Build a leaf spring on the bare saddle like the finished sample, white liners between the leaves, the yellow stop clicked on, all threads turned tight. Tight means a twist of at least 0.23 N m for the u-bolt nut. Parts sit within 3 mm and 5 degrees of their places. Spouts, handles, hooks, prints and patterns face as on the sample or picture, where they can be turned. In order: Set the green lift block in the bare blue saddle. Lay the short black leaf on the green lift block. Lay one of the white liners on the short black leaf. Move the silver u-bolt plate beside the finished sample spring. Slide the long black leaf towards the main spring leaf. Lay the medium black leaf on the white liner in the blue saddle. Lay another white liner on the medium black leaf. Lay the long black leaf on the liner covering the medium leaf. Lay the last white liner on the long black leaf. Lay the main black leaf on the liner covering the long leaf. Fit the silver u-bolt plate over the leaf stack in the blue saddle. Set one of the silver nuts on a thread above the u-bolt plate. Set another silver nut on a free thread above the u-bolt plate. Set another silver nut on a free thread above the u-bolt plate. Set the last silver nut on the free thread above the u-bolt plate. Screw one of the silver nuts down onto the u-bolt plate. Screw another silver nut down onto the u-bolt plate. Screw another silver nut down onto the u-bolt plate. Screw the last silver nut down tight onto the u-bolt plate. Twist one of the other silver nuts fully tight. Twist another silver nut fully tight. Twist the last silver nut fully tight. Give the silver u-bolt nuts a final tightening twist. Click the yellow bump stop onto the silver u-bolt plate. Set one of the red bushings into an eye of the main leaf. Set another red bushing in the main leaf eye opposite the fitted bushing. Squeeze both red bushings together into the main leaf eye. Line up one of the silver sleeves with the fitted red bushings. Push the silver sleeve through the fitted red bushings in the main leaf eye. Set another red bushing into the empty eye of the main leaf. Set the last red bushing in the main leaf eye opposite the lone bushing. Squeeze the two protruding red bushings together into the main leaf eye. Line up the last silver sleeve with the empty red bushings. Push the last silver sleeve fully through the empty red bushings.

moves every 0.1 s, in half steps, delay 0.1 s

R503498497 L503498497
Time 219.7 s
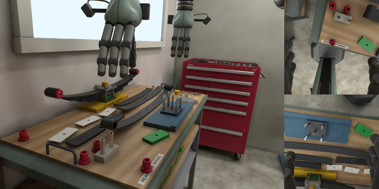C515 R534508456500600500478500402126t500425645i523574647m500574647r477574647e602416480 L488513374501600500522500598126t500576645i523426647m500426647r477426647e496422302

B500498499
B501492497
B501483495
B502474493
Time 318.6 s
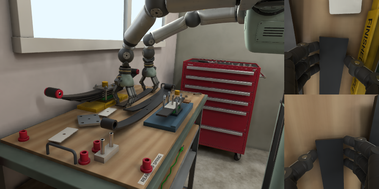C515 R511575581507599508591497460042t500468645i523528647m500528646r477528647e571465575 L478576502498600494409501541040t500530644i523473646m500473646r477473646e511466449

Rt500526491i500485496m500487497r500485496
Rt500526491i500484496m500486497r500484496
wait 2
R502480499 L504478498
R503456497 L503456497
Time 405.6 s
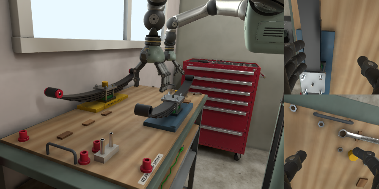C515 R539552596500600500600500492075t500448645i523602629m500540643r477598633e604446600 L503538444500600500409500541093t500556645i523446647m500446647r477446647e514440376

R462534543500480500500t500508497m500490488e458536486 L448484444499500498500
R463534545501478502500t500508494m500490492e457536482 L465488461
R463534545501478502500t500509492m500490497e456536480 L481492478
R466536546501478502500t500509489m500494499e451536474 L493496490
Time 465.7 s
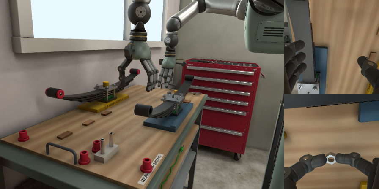C515 R536555538500600500469500405013t500483629i523592638m500513630r477582643e579443583 L494536434501600500409501541093t500556645i523446647m500446647r477446647e517440369

R502488431498436501500
R504488432499436498500e460484450
R504490432499436498500e461480447
R504490432498436501500
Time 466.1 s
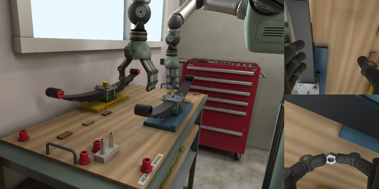C515 R536553522501600499518499402013t500483629i523592638m500513630r477582643e571439573 L494536434501600500409501541093t500556645i523446647m500446647r477446647e517439369

R504488430498436501500
R504488430500434500500
R504490432500436500500
R503488433500436500500e473482440
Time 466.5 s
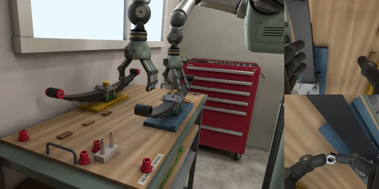C515 R536551507501600500563499422013t500483629i523592638m500513630r477582643e564436561 L494536434501600500409501541093t500556645i523446647m500446647r477446647e517439369

R503488433498436501500e476482438
R504488432498436501500e479486439
R504488432500436500500e480484432
R502488431500436500500
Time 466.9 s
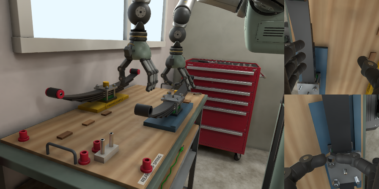C515 R537549493501600500590499456013t500483629i523592638m500513630r477582643e560433550 L494536434501600500409501541093t500556645i523446647m500446647r477446647e517440369

R502490431500434500500
R502488431498434501500
R502488431498436501500
R503492435500438500500
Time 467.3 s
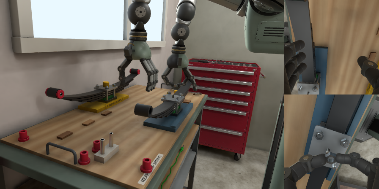C515 R537546476501600501599499511013t500483629i523592638m500513630r477582643e557429532 L494536434501600500409501541093t500556645i523446647m500446647r477446647e517440369

R502496437500440500500
R502510451498454501500e488528464
R504534474498476501500e481558493
R505538496500492500500e485554500
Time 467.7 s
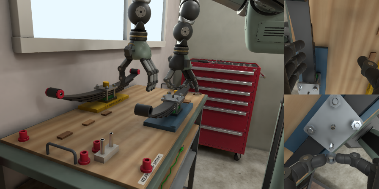C515 R537550465501600501590499543013t500483629i523592638m500513630r477582643e555435523 L494536434501600500409501541093t500556645i523446647m500446647r477446647e517440370

R502520504
hold
hold
hold
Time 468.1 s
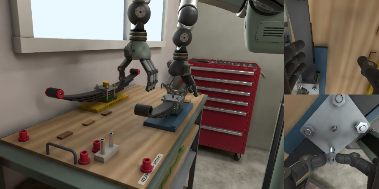C515 R537552466501600501590499544013t500483629i523592638m500513630r477582643e554438523 L494536434501600500409501541093t500556645i523446647m500446647r477446647e517440369

hold
hold
R502498505
hold
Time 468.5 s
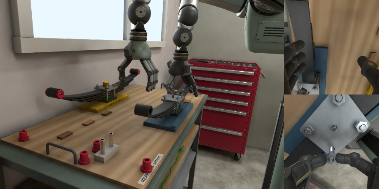C515 R537552466501600501590499544013t500483629i523592638m500513630r477582643e554438524 L494536434501600500409501541093t500556645i523446647m500446647r477446647e517440370

hold
hold
R504502500498498501500
R504506500498496501500
R504508500496496502500
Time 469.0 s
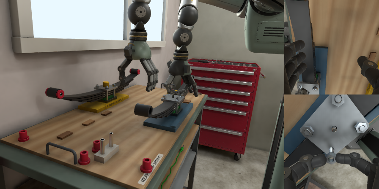C515 R537553466500600500590499544013t500483629i523592638m500513630r477582643e554438524 L494536434501600500409501541093t500556645i523446647m500446647r477446647e517440369

R504510498497496503500
R504512500499496503500
R504510500498498501500
R502506499
